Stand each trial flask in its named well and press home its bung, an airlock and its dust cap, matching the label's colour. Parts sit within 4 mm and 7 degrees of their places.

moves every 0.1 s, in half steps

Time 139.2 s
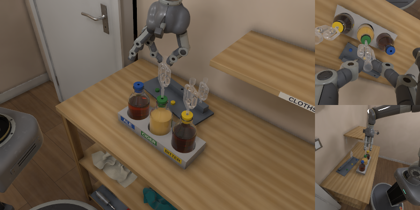C542 R507602412498599510406495534009t500483675i530596676m500516677r470594676e422508363

R500510500
R500510500
R500508500
R500504500
hold
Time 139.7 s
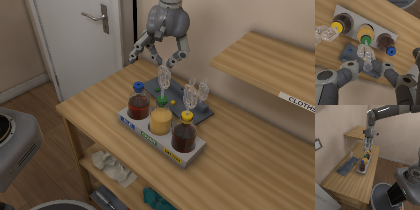C542 R507603412498599510406495534009t500483675i530596676m500516677r470594676e423508363

hold
R497508500
R497514500
R499518501
R500516500
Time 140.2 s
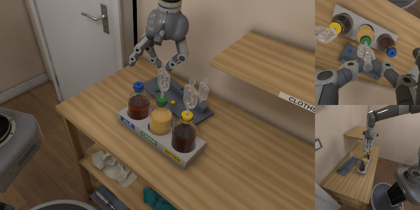C542 R507607412498599510406495534009t500483675i530596676m500516677r470594676e423508363

R500510500
hold
hold
Rt500512495m500480491
Rt500499500m500499500
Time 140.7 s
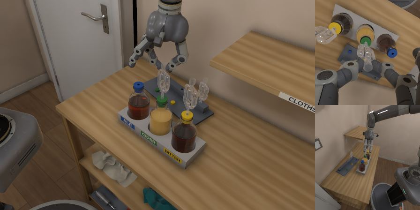C542 R507607412498599510406495534010t500483675i530596676m500516678r470594676e424508363

Rt500498500m500501500
Rt500497500m500502500
Rt500497500m500503500
Rt500492500i500508496m500508500r500509496
Rt500490500i500517490m500509500r500519490
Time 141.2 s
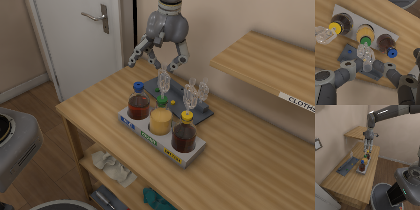C542 R507607412498599510406495534022t500477675i530599675m500522678r470598674e424508363

Ri500521487r500518490
Ri500519487r500516490
Ri500513490r500513491
R500488500i500508493r500511492
R500470500r500507494
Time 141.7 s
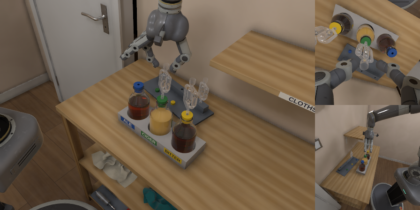C542 R507606412498599510406495534034t500470675i530622659m500527678r470622659e423508363

R492462503497500500500
R476470511491500497500
R469484515486500498500i500501499r500504497
R469498515486500498500
R479510510490500499500r500503497
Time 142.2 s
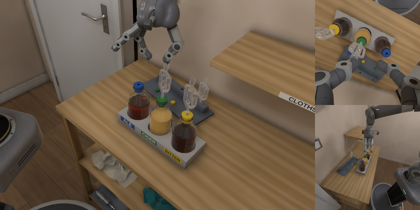C542 R501600415500600502406500534034t500470675i530624657m500527678r470624658e418507364

R490520505
R497524500
R499532499t500499501
R499534501t500497503
Rt500495504
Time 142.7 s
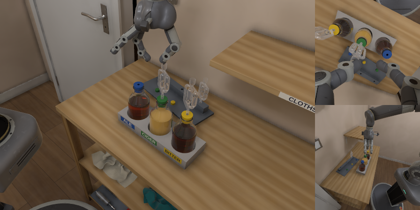C542 R500602415503600500406503534028t500476672i530624657m500527678r470625657e418507365

R499522499t500492505
R499508499t500490505
R499486499t500489505
R501464499t500490504
R501450499t500497501
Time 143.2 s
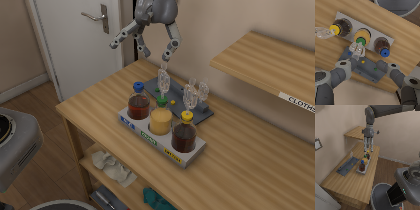C542 R500597415501600500406501534038t500466678i530624657m500527678r470625657e417507365

R500458500t500502499
R500474500t500504498
hold
hold
hold
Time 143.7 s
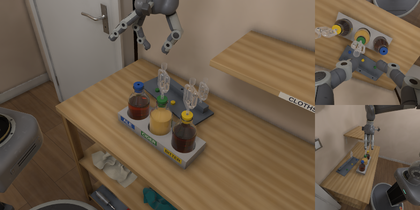C542 R500592415500600500406500534034t500470676i530625657m500527678r470625657e416506364

hold
R515508514501506499500
R530518529504514496500e533510503
R544524547506522494500
R554524559510526493500
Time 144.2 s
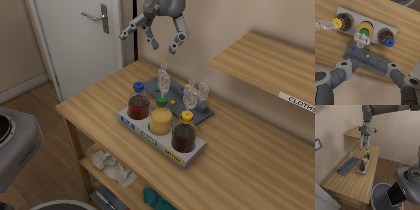C542 R507596423503600503411501546034t500470676i530625657m500528678r470625657e423508366

R553520569511530491500
R551520571511532488500
R553522566511532488500
R555528561511532488500
R558538552512532490500
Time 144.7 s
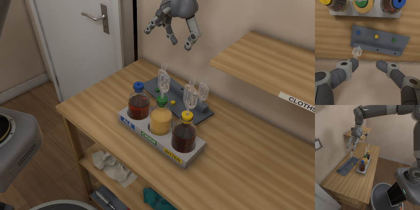C542 R522603441514599510429503570034t500470676i530625657m500528678r470625657e435515374

R558546544512532490500
R560556532511532488500
R563564527511532488500
R563572518511532488500
R561576511511530488500
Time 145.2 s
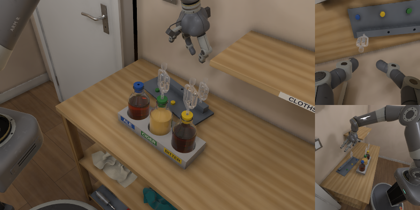C542 R537618448524596513451501587034t500470676i530625657m500528678r470625657e445524382

R557576504510526490500
R551574499508522491500
R538562498507516493500
R523544497506510494500
R508522497
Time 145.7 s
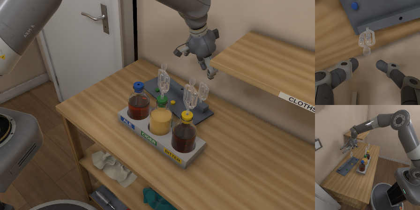C542 R549636449532594514469497595034t500470676i530625657m500528678r470625657e452532387

hold
hold
hold
R500512500500502500500
R497526500500504500500
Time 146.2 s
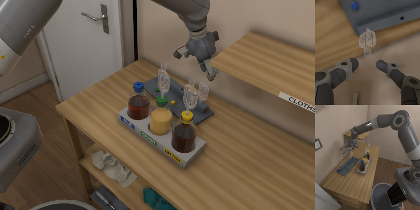C542 R549638449533593514469497595034t500470676i530625657m500528678r470625657e453532388

R497534500
R500532500
R499530499
R500524500
R500514500
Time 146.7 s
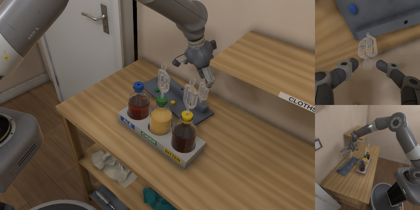C542 R549646449533593514470497595034t500470676i530625657m500528678r470625657e455535389

hold
hold
hold
Rt500505500m500495500
hold
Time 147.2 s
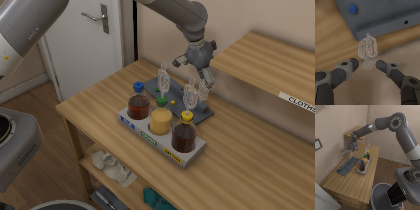C542 R549646449533593514470497595033t500470676i530625657m500527678r470625657e455535390

Rt500505500
Rt500505500m500495500
Rt500505500m500495500
Rt500505500m500495500
Rt500505500m500495500
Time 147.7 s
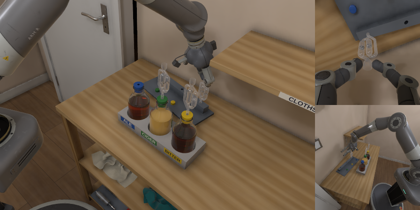C542 R549646449533593514470497595016t500479676i530625657m500518678r470625657e455535390

Rt500505500m500495500
Rt500505500m500495500
Rt500505498i500499501m500493497r500499501
Rt500514494i500495504m500478490r500494505
Rt500522489i500493506m500465481r500493506
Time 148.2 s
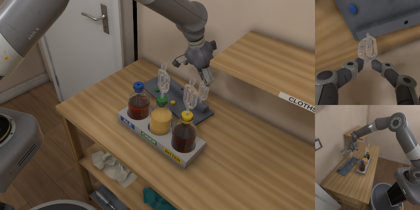C542 R549646449533593514470497595011t500482676i530623658m500516678r470623658e455535390

R500490500t500524487i500492506m500463478r500492506
R500472500t500525488i500492506m500462479r500492506
R496448499i500492506r500492506
R490428496i500492505m500462479r500492505
R476416494i500492505r500492505
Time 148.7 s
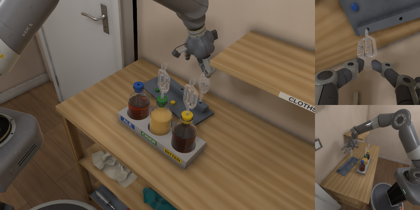C542 R548634448533593514470496595009t500483675i530610668m500515677r470610668e451531387

R459412488500498500500i500492505r500492505
R444414486i500492505r500492505
R434418482499496501500i500492504r500492505
R432424482499494501500i500492504r500492504
R429426479499494501500i500493504
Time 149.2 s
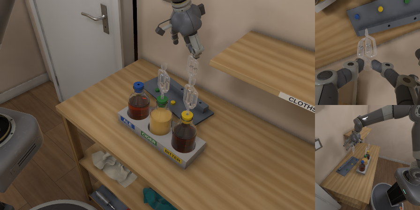C542 R531611444533593515466497594009t500483675i530598674m500515677r470598675e435516379

R423430479500494503500
R420434480500494503500m500462478r500497501
R417442477500494503500
R412448477500492503500
R406458474500492503500
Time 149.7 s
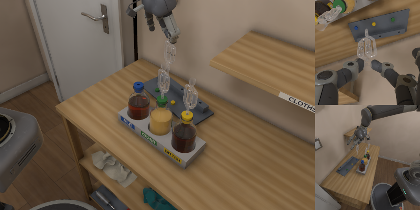C542 R509595437531593518460495592009t500483675i530595677m500515677r470594676e414506368

R404472473500492503500
R404492473499494504500
R410516476499494504500
R429532482500494503500
R456538488
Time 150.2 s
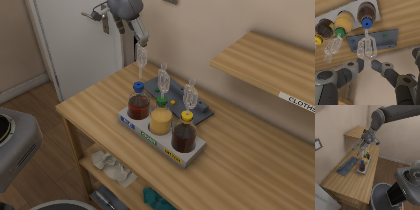C542 R486597431529593521455495589009t500483675i530595677m500515677r470594676e394503358

R480530495499498501500
R496516499
hold
hold
hold
